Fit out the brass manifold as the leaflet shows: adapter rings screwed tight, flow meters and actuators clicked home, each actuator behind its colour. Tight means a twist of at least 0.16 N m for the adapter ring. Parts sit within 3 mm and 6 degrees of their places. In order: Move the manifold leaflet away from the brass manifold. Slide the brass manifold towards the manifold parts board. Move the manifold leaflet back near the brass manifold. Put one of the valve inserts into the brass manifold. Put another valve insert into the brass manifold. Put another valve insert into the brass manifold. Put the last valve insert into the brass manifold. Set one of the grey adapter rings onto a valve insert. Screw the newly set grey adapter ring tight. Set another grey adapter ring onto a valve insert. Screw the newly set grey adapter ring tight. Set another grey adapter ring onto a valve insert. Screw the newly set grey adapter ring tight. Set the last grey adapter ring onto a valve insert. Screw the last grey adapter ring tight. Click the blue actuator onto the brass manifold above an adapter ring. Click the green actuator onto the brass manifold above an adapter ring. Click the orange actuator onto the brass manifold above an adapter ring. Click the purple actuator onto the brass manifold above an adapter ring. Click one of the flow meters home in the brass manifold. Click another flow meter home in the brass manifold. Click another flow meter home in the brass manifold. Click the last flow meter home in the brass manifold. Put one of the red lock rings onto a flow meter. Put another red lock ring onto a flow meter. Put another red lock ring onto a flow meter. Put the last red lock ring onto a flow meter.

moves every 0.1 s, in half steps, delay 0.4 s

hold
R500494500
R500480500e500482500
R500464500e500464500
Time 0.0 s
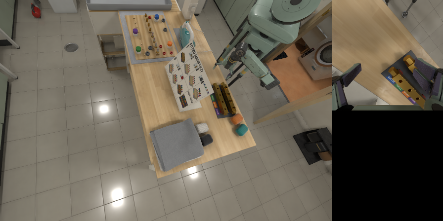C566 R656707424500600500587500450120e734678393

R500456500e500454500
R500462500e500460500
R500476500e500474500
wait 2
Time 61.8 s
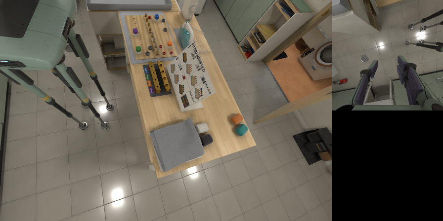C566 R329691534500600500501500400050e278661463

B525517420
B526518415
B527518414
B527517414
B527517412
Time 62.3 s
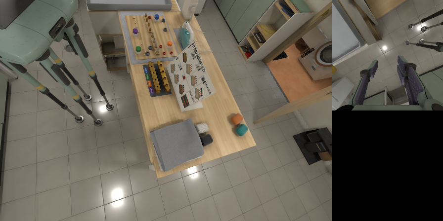C566 R359691550500600500475500403050e290661495

B527517412
B527518413
B526518415
B525517418
B525516418
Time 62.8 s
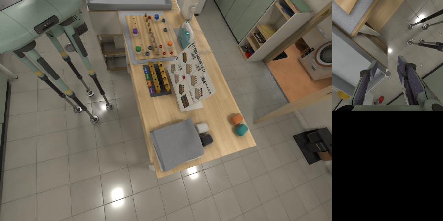C566 R397691558500600500446500416050e315661526

B524516421
B523515425
B522515428
B521514431
B519513438
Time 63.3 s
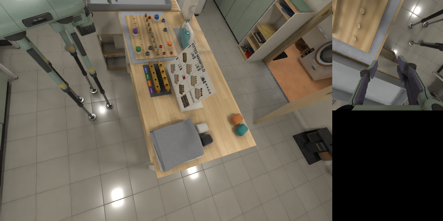C566 R435691554500600500424500436050e347661549

B517512443
B515511448
B514510453
B512509459
B510508465
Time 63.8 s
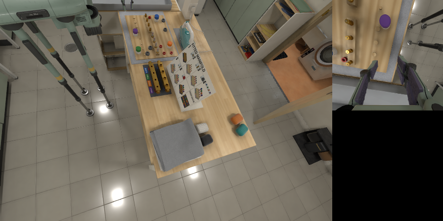C566 R464691543500600500410500456050e378661559

B508506472
B507505478
B505504485
B502502492
hold
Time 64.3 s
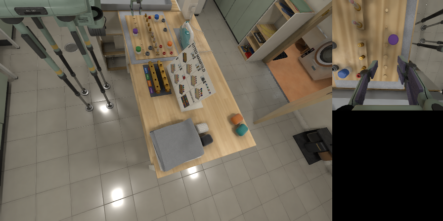C566 R480691533500600500405500470050e399661562

hold
hold
hold
R519494504500500500482
R542492509
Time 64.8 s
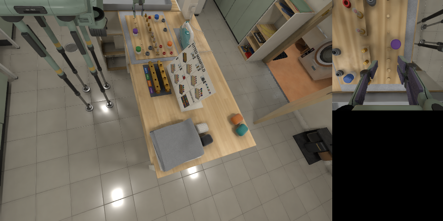C566 R483691530500600500404500474050e405661562

R569510514500498500500
R586534518
R590552520500498500500
R584560519502498499500
R562558514502498499500
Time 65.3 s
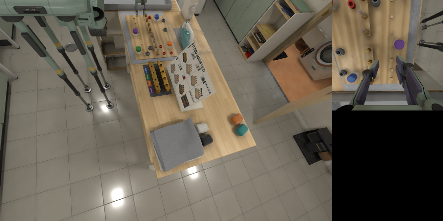C566 R489690531500600500404500474039e408660562

R536548507
R516526502
R504510499
hold
hold
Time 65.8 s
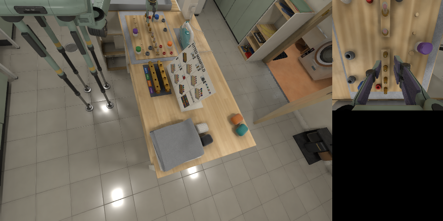C566 R508703535499600500404499472032e425663563

R501516502
R501532502
R500540500
R498540501
R500540500
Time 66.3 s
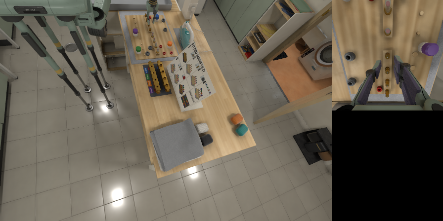C566 R510705535500600500404500472032e426665563

R500536500
R500528500
R500516500
hold
R500502500
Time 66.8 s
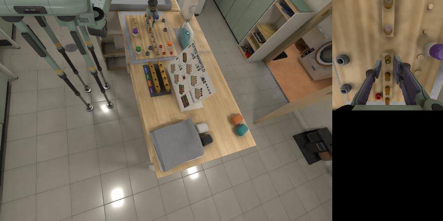C566 R510716535500600500404500472032e426669565

R500500500500500500468
hold
hold
hold
hold
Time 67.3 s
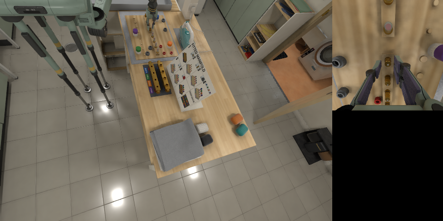C566 R510719535500600500404500472032e426671565

hold
hold
hold
R500496500
R500476500
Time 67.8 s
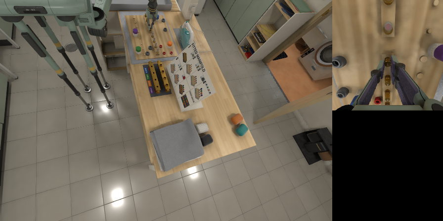C566 R510719535500600500404500472015e426671565

R499452496
R506426477
R514416455
R522426428
R526444409
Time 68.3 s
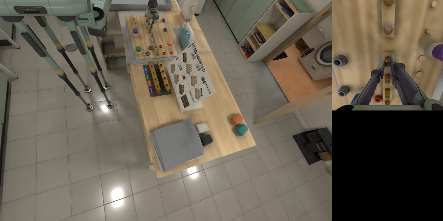C566 R510716535500600500404500472014e426670565

R528464398e557456467
R528474393
R528482390
R530488389e584502468
R532496388e590510465
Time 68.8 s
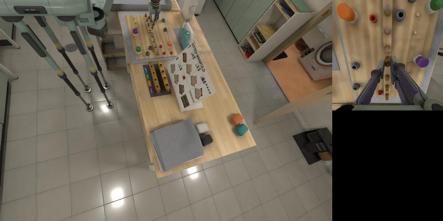C566 R514698519500600501404500472014e435660559

R533500387
R532502388e581500449
R531506386e587514447
R532510388e583512441
R532514393
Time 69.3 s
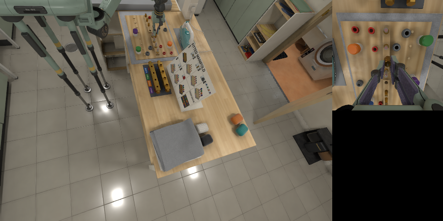C566 R521695490499600501404500472014e454655550

R531514391
R529518392
R529524395
R525528404
R521530426
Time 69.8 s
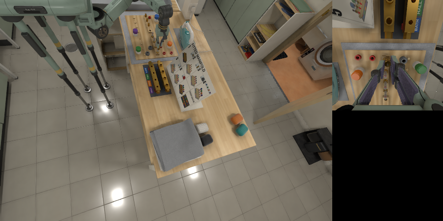C566 R529697461499600501404499472014e475655534

R515530454
R508520480
hold
hold
R498498501
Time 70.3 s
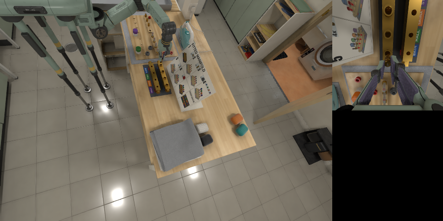C566 R535704437499600501404500472014e488656514

R498500501
R498508501
R498518504
R498526504
R499528503
R500528500
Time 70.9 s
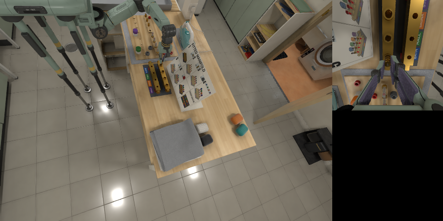C566 R535705436500600500404500472014e490657513

R500526500
R500520500
R500514500
R500508500
hold
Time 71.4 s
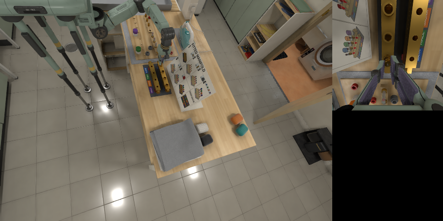C566 R535712436500600500404500472014e490660515

hold
R500502500500500500516
hold
hold
hold
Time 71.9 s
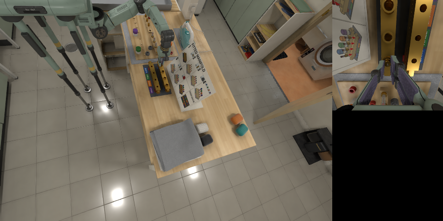C566 R535715436500600500404500472014e491661515

hold
hold
R500490500
R499472503
R495460518
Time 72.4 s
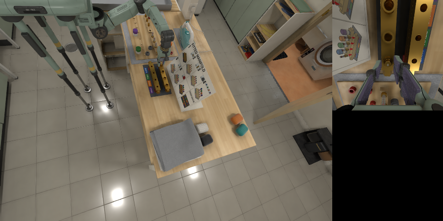C566 R535715436500600500404500472030e491661515

R488462544
R481474573
R473482594
R470486604
R469490609
R470492611
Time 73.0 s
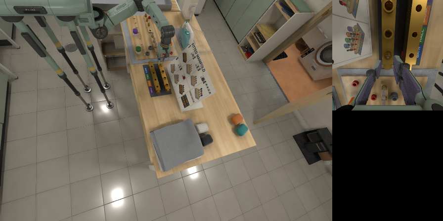C566 R534708440500600500404500472030e488658517

R468496612
R469498609
R469498609
R470498611
R470500611
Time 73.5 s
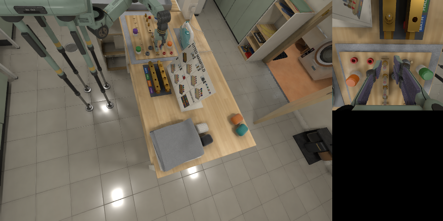C566 R527705467501600500404501472030e473658538

R470502611
R471504608
R469504609
R469504609
R469506609e420494517
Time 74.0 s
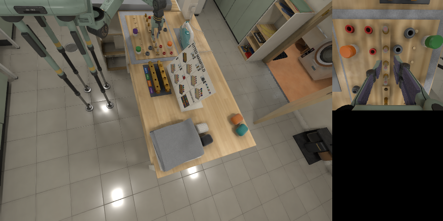C566 R519704496501600500404500472030e453663554

R470510611e421488511
R469512609
R470516604
R476520588e449496502
R482524564e460486498
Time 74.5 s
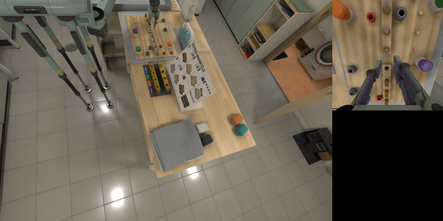C566 R512705523500600500404500472030e434668563

R490518535e477490498
R495510515
hold
hold
hold
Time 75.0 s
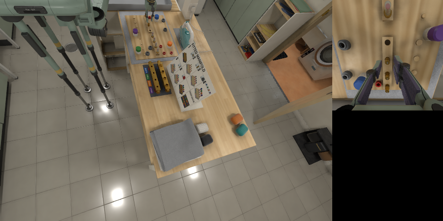C566 R506710547500600500404500472030e419667565

hold
R502514499
R502528499
R503532501
R500528500
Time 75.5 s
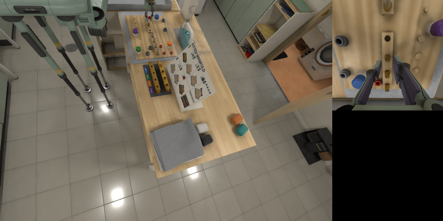C566 R505711549500600500404500472030e418668565

R500522500
R500514500
R500508500
hold
R500500500
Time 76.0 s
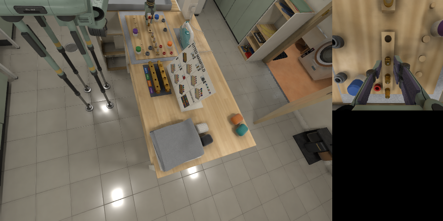C566 R505717549500600500404500472030e418670566

R500500500500500500470
hold
R500500500
hold
hold
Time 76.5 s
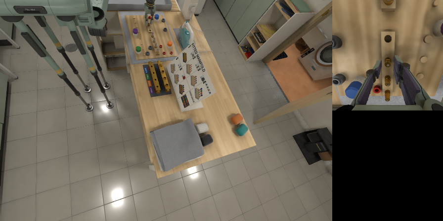C566 R505719549500600500404500472030e418671566

hold
hold
hold
R500496500
R500476500
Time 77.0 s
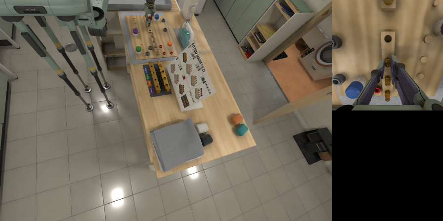C566 R505719549500600500404500472014e418671566

R501454494
R507438474
R514434448
R523442422
R528456408
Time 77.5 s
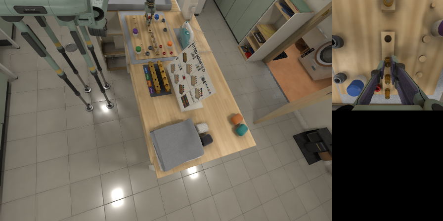C566 R505716549500600500404500472014e418671566

R529468399
R530474396
R528480398
R531482394
R531486394e574496475
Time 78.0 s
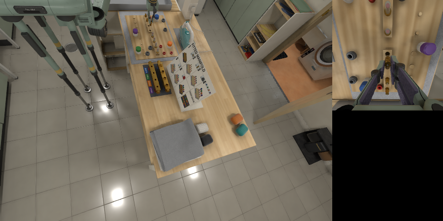C566 R510702532500600501404500472014e426661562

R531488394e581504473
R529492395e575494465
R529492392e581496459
R529494395e585508458
R531498394e582504451
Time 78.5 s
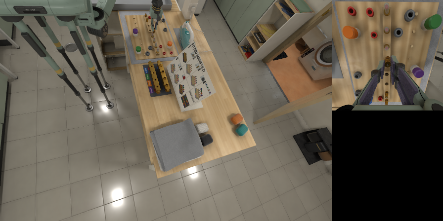C566 R517697505500600501404500472014e442655555

R531500394
R531500394
R529500395e577512435
R529502395e577522432
R532506395
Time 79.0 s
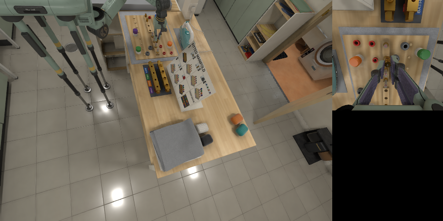C566 R524696477499600501404500472014e464655544

R531508394
R529512395
R530516396
R529522399
R528528408
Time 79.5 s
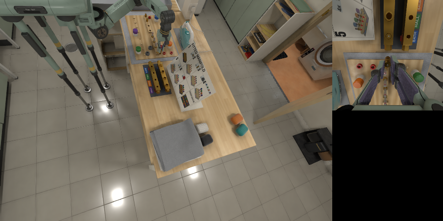C566 R532697450499600501404499472014e482656525

R519532435
R511532462
R506522484
hold
hold
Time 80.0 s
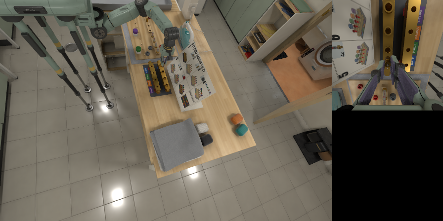C566 R538702424499600501404499472014e494657503

hold
R500508500
R500520500
R500528500
R501528502
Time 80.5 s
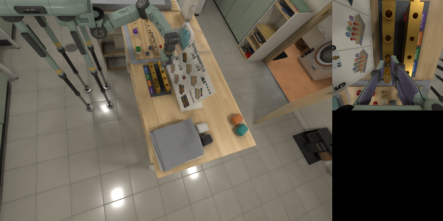C566 R539706421500600500404500472014e496660499

R500528500
R500526500
R500520500
R500514500
hold
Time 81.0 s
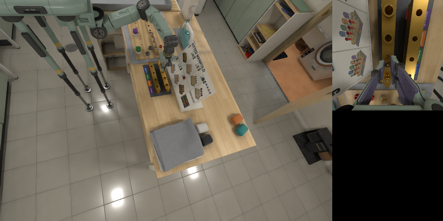C566 R539711421500600500404500472014e496662500

hold
R500502500500500500516
hold
hold
hold
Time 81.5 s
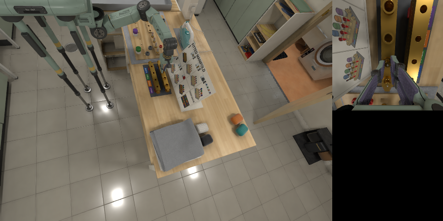C566 R539715421500600500404500472014e497664500

hold
hold
R500496500
R498482501
R499464506
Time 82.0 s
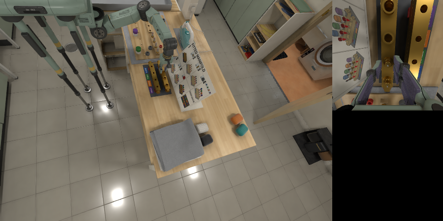C566 R539715421500600500404500472030e497664500

R492462527
R485470553
R477480582
R474482599
R471488608
R469492606
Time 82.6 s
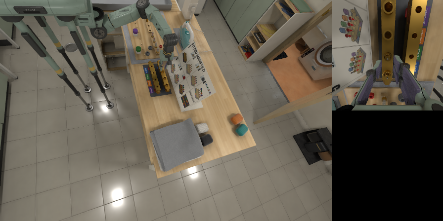C566 R538709425500600500404500472030e496661502

R469494606
R469494606
R469496609
R469496606
R468498605501500502503
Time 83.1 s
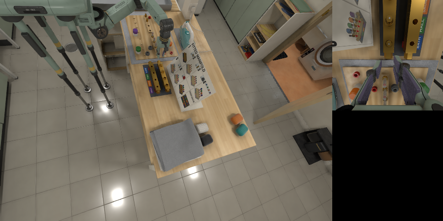C566 R532705450501600500404501472030e485659524

R469500606
R469500606
R469500606
R469500609
R471500608
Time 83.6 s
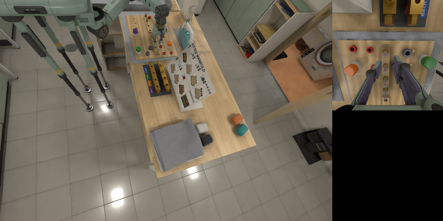C566 R524704478501600500404501472033e468661544

R471502608e419504534
R469504606e416490524
R469504606e421496521
R469504606
R471504605e432504513
